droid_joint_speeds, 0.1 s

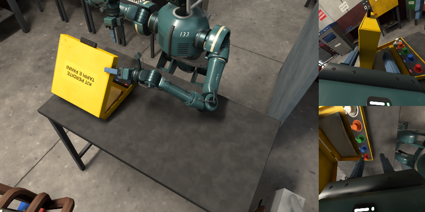R joints 138 82 -89 139 -53 100 -29, 253 -258 207, 20 18 -96, -98 -3 -21, 46. L joints 66 16 -47 96 94 -52 -65, 475 -117 238, 8 -98 -20, -76 7 -65, 68. Torso joints 250. Base. Camera 1063 474 1046, -52 -30 -80, -51 86 0

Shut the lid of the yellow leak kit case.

[0.00, 0.01, 0.00, 0.00, 0.00, 0.00, 0.00, 0.58, 0.05, 0.15, -0.29, 0.31, -0.05, -0.06, -0.39, 0.38, 0.000, 0.000, 0.000, 0.00]
